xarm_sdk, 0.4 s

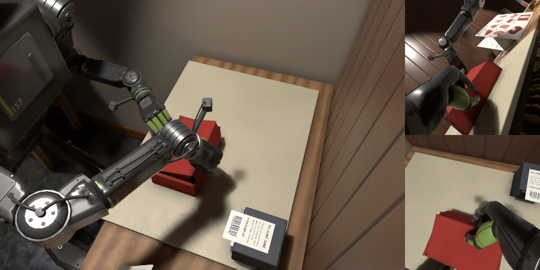R 503 106 116, -44 49 -75, 86 0 -51, 18, tips 15 25 124, 15 72 125, 6 44 72, -10 40 65, -22 40 57. L 362 139 57, 69 -33 -64, -37 61 -70, 4, tips 15 -33 124, 15 -61 126, 7 -44 75, -10 -40 66, -21 -39 60. Base. Camera 710 -359 895, -23 53 -81, 93 36 -3
right.set_servo_cartesian([502.9, 106.1, 115.9, -145.9, -25.0, 73.9])
right.set_gripper_position(161)
right.move_thumb(14.9, 24.7, 124.4)
right.move_index(15.1, 71.5, 125.5)
right.move_middle(6.5, 44.2, 72.0)
right.move_ring(-9.8, 39.9, 65.3)
right.move_little(-21.7, 40.2, 57.1)
left.set_servo_cartesian([362.2, 138.7, 57.2, -132.5, 17.4, -130.5])
left.set_gripper_position(33)
left.move_thumb(15.4, -33.4, 124.2)
left.move_index(15.4, -60.6, 125.8)
left.move_middle(6.6, -43.6, 74.6)
left.move_ring(-9.6, -40.1, 66.4)
left.move_little(-21.4, -39.1, 59.7)
base.move(0.0, 0.0, 0.0)

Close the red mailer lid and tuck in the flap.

right.set_servo_cartesian([491.3, 106.8, 137.3, -151.4, -26.4, 76.5])
right.set_gripper_position(191)
right.move_thumb(14.9, 21.5, 124.3)
right.move_index(14.2, 72.6, 125.6)
right.move_middle(6.5, 43.8, 74.6)
right.move_ring(-9.9, 39.9, 65.8)
right.move_little(-21.6, 39.6, 58.9)
left.set_servo_cartesian([363.7, 138.3, 57.1, -132.4, 17.5, -130.4])
left.set_gripper_position(60)
left.move_thumb(15.4, -33.0, 124.6)
left.move_index(13.5, -67.1, 126.6)
left.move_middle(6.6, -43.5, 74.7)
left.move_ring(-9.6, -40.1, 66.5)
left.move_little(-21.1, -38.9, 59.6)
base.move(0.1, 0.2, 0.0)
